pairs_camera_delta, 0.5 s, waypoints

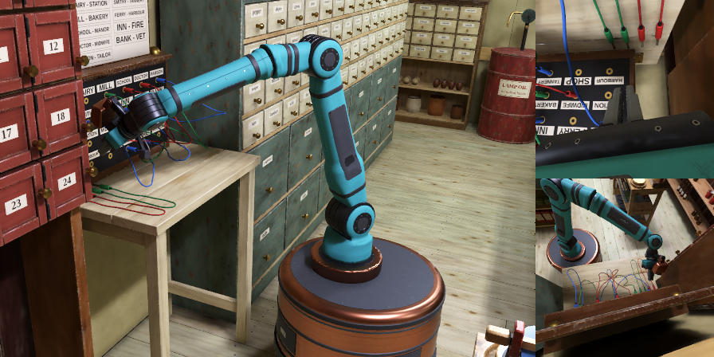R -467 -83 1620, -68 41 60, -39 49 -78, 8. Camera 678, 4 -93 -36

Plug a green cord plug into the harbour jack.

position x=+5 y=+93 z=+61 rotation rx=-9.3 ry=-3.3 rz=+2.4 grip=+1
